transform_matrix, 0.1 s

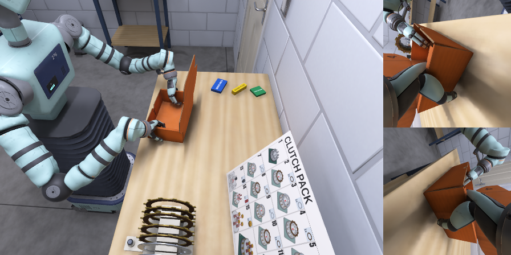R 514 -112 21, 44 -1 -90, 13 99 5, 21, tips 11 22 104, 18 56 105, 3 57 105. L 563 116 18, 46 9 -89, 8 99 14, 24, tips 11 -21 104, 17 -57 104, 4 -58 105. Base. Camera 691 -652 745, -6 63 -77, 100 7 -1
right matrix: -0.887 0.127 0.445 0.514 0.134 0.991 -0.015 -0.112 -0.443 0.047 -0.896 0.021; gripper: 0.021; thumb: 0.011 0.022 0.104; index: 0.018 0.056 0.105; middle: 0.003 0.057 0.105
left matrix: -0.887 0.078 0.456 0.563 0.134 0.987 0.092 0.116 -0.443 0.142 -0.885 0.018; gripper: 0.024; thumb: 0.011 -0.021 0.104; index: 0.017 -0.057 0.104; middle: 0.004 -0.058 0.105
base: 0.000 0.000 0.000

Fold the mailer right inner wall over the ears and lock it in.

right matrix: -0.889 0.118 0.442 0.514 0.132 0.991 0.000 -0.112 -0.438 0.058 -0.897 0.020; gripper: 0.025; thumb: 0.012 0.020 0.105; index: 0.018 0.058 0.105; middle: 0.003 0.059 0.105
left matrix: -0.889 0.079 0.450 0.563 0.130 0.988 0.085 0.116 -0.438 0.135 -0.889 0.019; gripper: 0.030; thumb: 0.012 -0.020 0.104; index: 0.019 -0.066 0.106; middle: 0.003 -0.058 0.105
